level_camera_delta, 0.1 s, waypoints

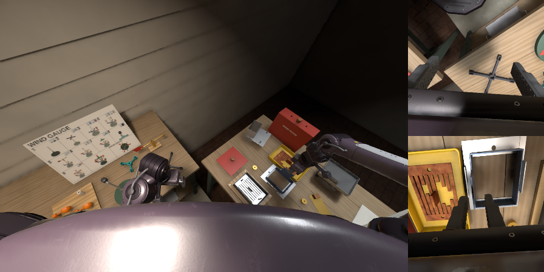R 463 731 252, -1 100 0, -78 -1 -63, 26. L -147 609 149, 0 100 0, -100 0 1, 110. Base. Camera 843, 0 84 54, 100 0 0

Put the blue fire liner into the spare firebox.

R504500502499500499500 L499500500500500500500 B500500500
